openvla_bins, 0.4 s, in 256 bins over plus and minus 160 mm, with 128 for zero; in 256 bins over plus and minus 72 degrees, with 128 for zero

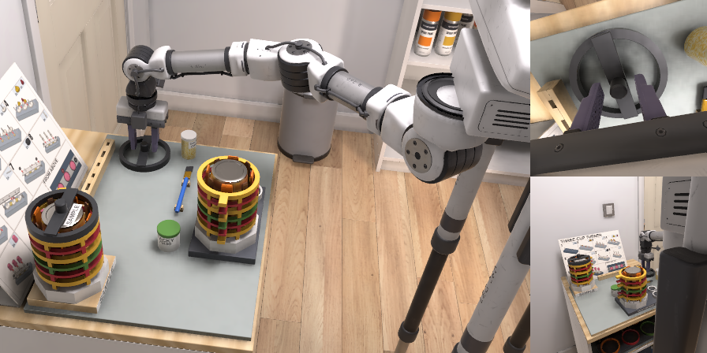R -292 -76 1547, -8 77 64, 99 12 -2, 40. Base. Camera 1005, 8 -76 -64

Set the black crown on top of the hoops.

128 129 129 128 128 128 0 128 128 128
